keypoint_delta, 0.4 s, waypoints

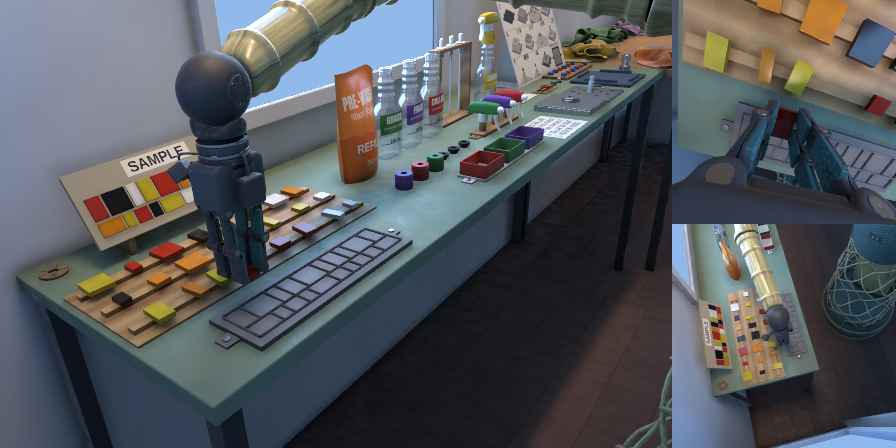R -152 356 656, 0 100 0, 62 0 79, 25. Camera 414, -3 43 90, 100 7 0

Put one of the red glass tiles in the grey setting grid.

R501513443503500505499500497
